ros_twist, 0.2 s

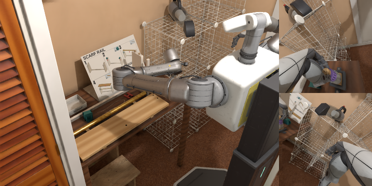R 355 -511 241, 0 0 -100, 100 0 0, 104, tips 9 -10 133, 25 112 135, 7 113 135, -11 113 131. L 532 -94 123, -1 1 -100, -64 77 1, 19, tips 16 -34 134, 25 -68 135, 7 -71 135, -12 -64 131. Base. Camera -406 933 1107, 61 -49 -63, -63 -77 -1

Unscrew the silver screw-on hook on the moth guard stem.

right_twist: {linear: {x: 0.000, y: -0.003, z: -0.001}, angular: {x: 0.00, y: 0.00, z: 0.00}}
right_gripper: {position: 0.104}
right_thumb: {thumb_x: 0.000, thumb_y: 0.000, thumb_z: 0.000}
right_index: {index_x: 0.000, index_y: 0.000, index_z: 0.000}
right_middle: {middle_x: 0.000, middle_y: 0.000, middle_z: 0.000}
right_ring: {ring_x: 0.000, ring_y: 0.000, ring_z: 0.000}
left_twist: {linear: {x: 0.002, y: -0.003, z: 0.002}, angular: {x: -0.03, y: -0.05, z: 1.98}}
left_gripper: {position: 0.004}
left_thumb: {thumb_x: -0.005, thumb_y: 0.011, thumb_z: 0.006}
left_index: {index_x: 0.000, index_y: 0.000, index_z: 0.000}
left_middle: {middle_x: 0.000, middle_y: 0.000, middle_z: 0.000}
left_ring: {ring_x: 0.000, ring_y: 0.000, ring_z: 0.000}
cmd_vel: {linear: {x: 0.000, y: 0.000}, angular: {z: 0.00}}
